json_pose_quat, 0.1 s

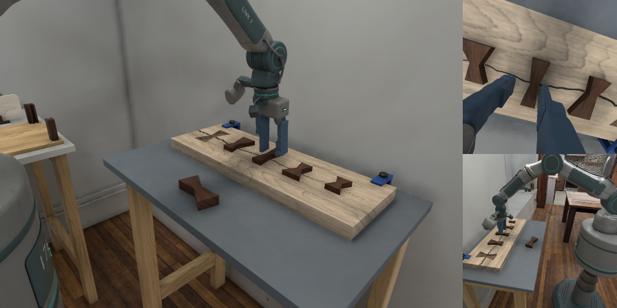R 709 202 64, 8 3 -100, -28 96 0, 44. Base. Camera 248 -459 405, 43 80 -41, 89 -46 2
{"arm": {"position": [0.709, 0.202, 0.064], "rotation": [0.044, -0.141, 0.989, 0.007], "gripper": 0.044}, "base": [0.000, 0.000, 0.000]}

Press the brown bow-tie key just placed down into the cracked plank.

{"arm": {"position": [0.713, 0.196, 0.077], "rotation": [0.138, -0.140, 0.980, 0.020]}}
